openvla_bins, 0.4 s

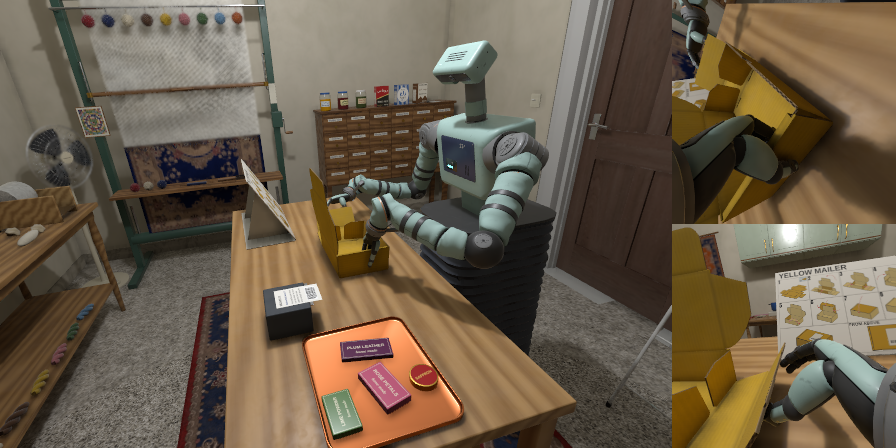R -3 -39 1392, -6 85 -53, -99 -9 -5, 57, tips 11 5 105, 17 75 106, 4 74 105. L 104 125 1082, -11 99 3, 29 6 -95, 6, tips 13 -32 103, 18 -50 104, 4 -51 106. Base. Camera 576, -6 -92 -39

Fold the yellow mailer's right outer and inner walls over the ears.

132 122 113 124 71 132 193 129 127 128 129 129 128 128 130 128 128 128 128 128 128 128 0 128 128 128 128 128 128 128 128 128 128 128 128
